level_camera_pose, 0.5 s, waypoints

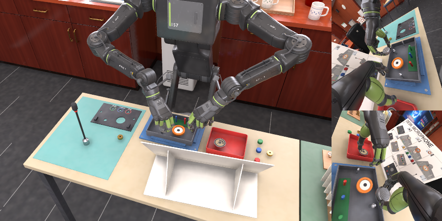R -23 893 836, 0 100 0, 55 0 -84, 34, tips 15 21 124, 24 70 126, 6 69 126, -10 43 56, -22 42 51. L 131 895 834, 0 100 -1, 96 0 27, 67, tips 15 -5 124, 24 -88 125, 6 -88 126, -10 -40 66, -21 -39 59. Base. Camera 1789, -1 69 72, 100 2 0
R494723459500600500555500416034t500500500i500500500m500500500r500500500l500500500 L533724458500600499596500527067t500500500i500500500m500500500r500500500l500500500 B500500500

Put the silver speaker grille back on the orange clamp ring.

R509727465500600500555500416019t501516497i499492498m500492497l501500500 L544724455500600500597500523068i500499500l501500500
